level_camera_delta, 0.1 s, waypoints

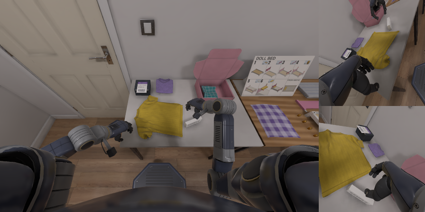R 197 578 342, 0 100 0, -44 0 90, 43, tips 15 18 124, 24 76 125, 7 76 125, -10 40 66, -22 39 59. L -182 584 201, 0 100 0, -61 0 -79, 43, tips 15 -18 124, 21 -76 125, 4 -76 125, -13 -76 122, -28 -78 109. Base. Head 0 56. Camera 1486, 0 83 56, 100 0 0

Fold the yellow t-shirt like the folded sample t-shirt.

R489503490500507500498t500500500i500499500m500499500r500500500l501500500 L509504504500494500500t500500500i500500500m500501500r500501500l500501500 B500501500 E499500
